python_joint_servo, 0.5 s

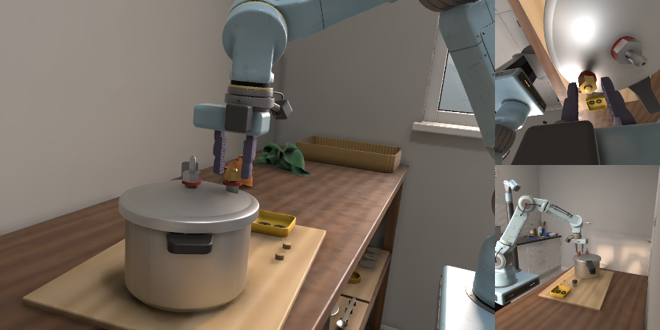R joints -20 25 20 94 -30 73 -70, 478 283 194, 1 1 -100, 100 4 1, 32. Torso joints 487. Camera 220 852 335, 40 -89 -21, -90 -42 8
arm.servo_j([-0.345, 0.433, 0.350, 1.645, -0.519, 1.272, -1.221])
arm.gripper.move(0.032)
torso.move(0.487)

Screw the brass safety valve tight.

arm.servo_j([-0.193, 0.460, 0.527, 1.639, -0.614, 1.298, -2.204])
